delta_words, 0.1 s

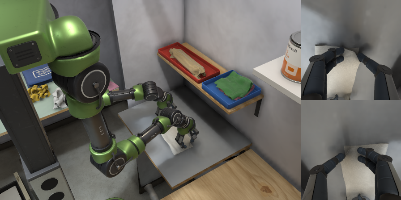R 111 1071 942, 8 100 4, -88 9 -46, 32, tips 0 -25 145, 12 24 146, -12 24 146. L 19 1072 1133, 8 100 5, 86 -9 50, 32, tips 0 25 145, 12 -24 146, -12 -24 146. Base. Camera 1997, -4 64 77, 100 7 0

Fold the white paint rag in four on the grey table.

R right 6 up 6 away 2 tipaway 0 open 21t500487500i500513500m500513500 L right 4 up 6 away 4 tipleft 1 open 17t500509500i500491500m500491500 B500500500
